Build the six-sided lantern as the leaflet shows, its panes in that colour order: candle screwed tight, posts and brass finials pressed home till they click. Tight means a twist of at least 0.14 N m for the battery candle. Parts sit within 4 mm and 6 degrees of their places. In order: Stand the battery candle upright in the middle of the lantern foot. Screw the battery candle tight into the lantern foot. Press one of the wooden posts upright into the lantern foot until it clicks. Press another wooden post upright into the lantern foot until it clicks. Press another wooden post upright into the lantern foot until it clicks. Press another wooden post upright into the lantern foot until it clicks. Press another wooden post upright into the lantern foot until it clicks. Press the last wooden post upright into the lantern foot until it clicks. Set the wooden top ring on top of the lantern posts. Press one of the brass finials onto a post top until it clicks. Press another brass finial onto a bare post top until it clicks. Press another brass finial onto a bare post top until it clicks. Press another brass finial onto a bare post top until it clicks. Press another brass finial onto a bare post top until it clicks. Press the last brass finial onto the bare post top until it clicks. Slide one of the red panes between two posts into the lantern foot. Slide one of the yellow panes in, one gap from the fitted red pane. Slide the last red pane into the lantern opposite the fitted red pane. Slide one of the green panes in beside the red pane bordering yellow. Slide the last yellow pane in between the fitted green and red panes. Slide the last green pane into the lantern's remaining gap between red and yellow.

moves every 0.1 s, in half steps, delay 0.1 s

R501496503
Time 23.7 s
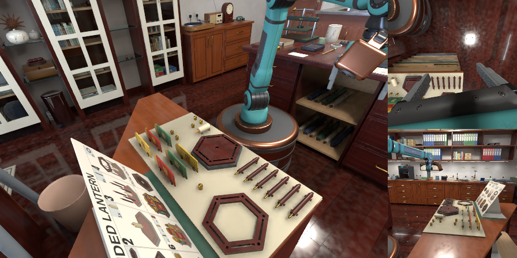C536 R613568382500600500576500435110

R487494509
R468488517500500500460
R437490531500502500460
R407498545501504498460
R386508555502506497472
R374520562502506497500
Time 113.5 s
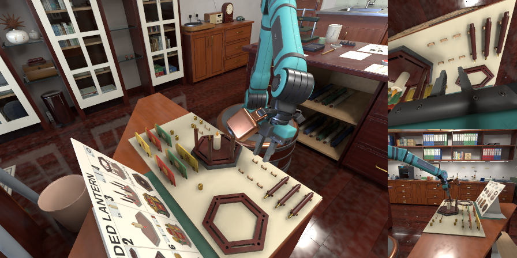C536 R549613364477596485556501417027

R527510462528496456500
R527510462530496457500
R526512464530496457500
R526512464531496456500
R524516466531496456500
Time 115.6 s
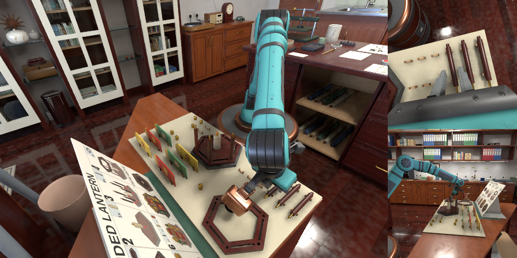C536 R559629350534591526561500421027

R499518502
R501512503
hold
R501500503
R499498502500500500472
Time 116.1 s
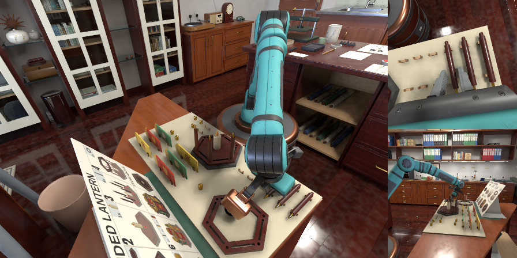C536 R559633350534591526561500421027

hold
hold
hold
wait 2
R501474503
R499448502499500502500
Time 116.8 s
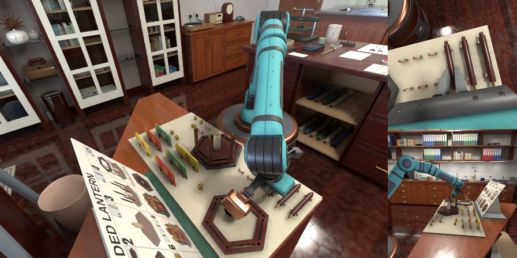C536 R558633350534591526561500421012

R494414506492502509500
R488394511485504519500
R480382520477506528500
R470380528473508538500
R460384541471510541500
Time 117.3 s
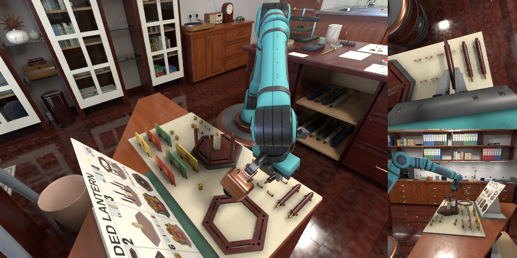C536 R557619351527594520559500419012

R451392550470510543500
R442400560470510543500
R438408570471510545500
R433418578471510545500
R429426585472510546500
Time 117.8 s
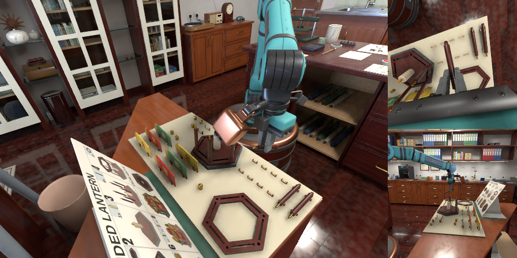C536 R546597361497600498553500415012

R423436590472510546500
R420446594475510546500
R420456598475510546500
R420466601475510546500
R419476603476510549500
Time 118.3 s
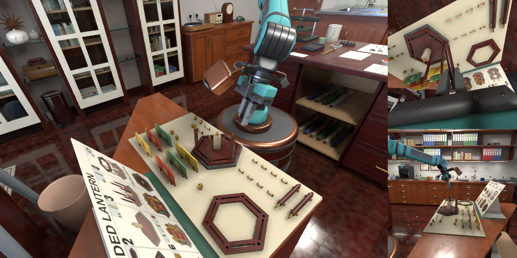C536 R533586377470594483548500412012

R418486604476510549500
R418500604477510550500
R419512603479510548500
R424530599479510548500
R429546595480510549500
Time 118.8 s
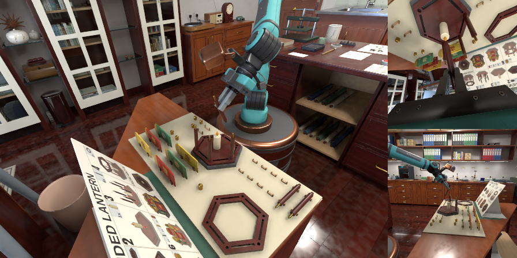C536 R516585398438573472541500409012

R437566583480512549500
R448582569481510547500
R464594548485508538500
R479596529489504528500
R490580515
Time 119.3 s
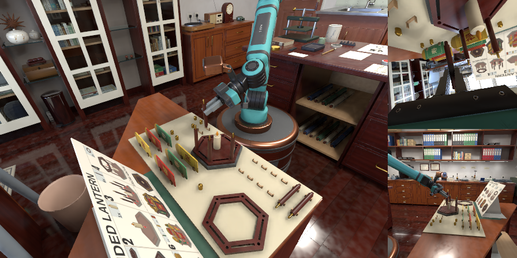C536 R505598412417547469535500406012

R497558508497502508500
R500534504
hold
hold
hold
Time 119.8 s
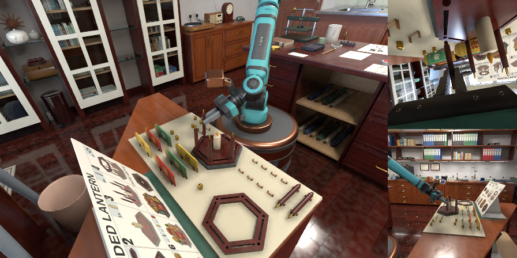C536 R504608414415542469534500406012

hold
R501500503
R501502503
R501506503
R501510503
R502510501
R502510501
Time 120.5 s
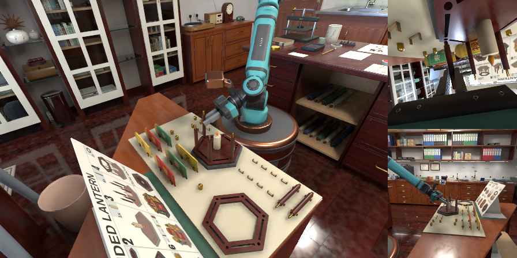C536 R504610414415542469534500406012

R500508500
R499508502
hold
hold
hold
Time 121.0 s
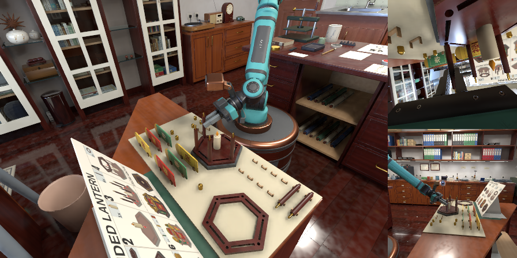C536 R504612414415542469534500406012

hold
R501504503
R501512503
R501516503
R501516503
R501514503
hold
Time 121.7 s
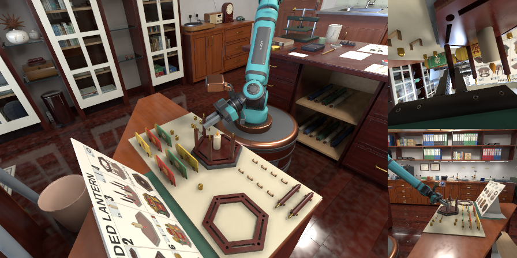C536 R504613414414541469534500406012

R501506503
R501500503
R501496503
R501492503
hold
